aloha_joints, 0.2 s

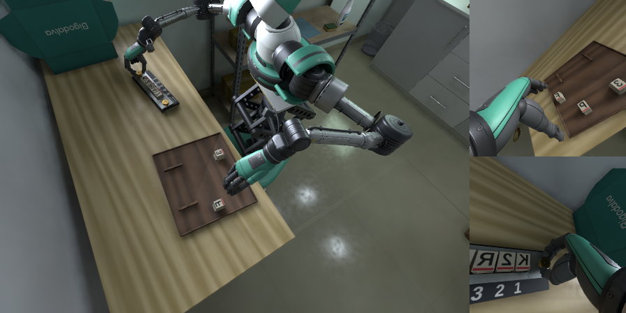R joints 55 63 -43 108 46 -72 48, 578 -305 47, 0 2 -100, 99 -17 0, 20, tips 13 29 124, 24 64 125, 7 65 125, -10 41 59, -21 40 54. L joints 108 118 -79 133 89 -67 17, 383 416 176, 0 -1 -100, -100 1 0, 96, tips 15 12 123, 21 -106 124, 4 -106 125, -13 -107 122, -28 -104 102. Torso joints 169. Base. Camera 573 638 786, -27 -42 -86, -91 40 9
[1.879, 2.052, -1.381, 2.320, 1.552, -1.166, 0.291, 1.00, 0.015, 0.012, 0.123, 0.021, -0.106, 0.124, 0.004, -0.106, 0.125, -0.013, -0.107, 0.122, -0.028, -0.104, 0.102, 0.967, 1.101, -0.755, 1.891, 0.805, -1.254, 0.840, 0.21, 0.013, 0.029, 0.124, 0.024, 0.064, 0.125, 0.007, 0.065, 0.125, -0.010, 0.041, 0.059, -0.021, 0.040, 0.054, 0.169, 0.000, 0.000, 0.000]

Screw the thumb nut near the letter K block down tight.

[1.878, 2.049, -1.383, 2.319, 1.550, -1.165, 0.293, 1.00, 0.015, 0.012, 0.123, 0.021, -0.106, 0.124, 0.004, -0.106, 0.125, -0.013, -0.107, 0.122, -0.028, -0.104, 0.102, 1.028, 0.936, -0.801, 1.851, 0.562, -1.618, 1.295, 0.05, 0.016, 0.041, 0.121, 0.023, 0.059, 0.123, 0.006, 0.059, 0.123, -0.010, 0.041, 0.059, -0.021, 0.040, 0.053, 0.169, 0.000, 0.000, 0.000]
